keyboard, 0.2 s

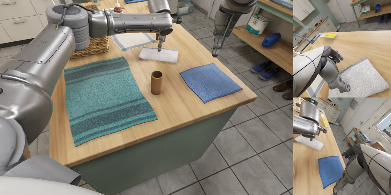R 213 267 447, 0 100 0, 41 0 91, 104, tips 9 -10 133, 25 112 135, 7 113 135, -11 113 131. L 77 461 751, -1 100 -5, -15 -5 -99, 85, tips 10 0 134, 25 -102 136, 6 -102 136, -11 -102 131. Camera 512, 0 77 64, 100 0 0

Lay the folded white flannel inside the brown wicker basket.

L> r2 w1 i1 x1
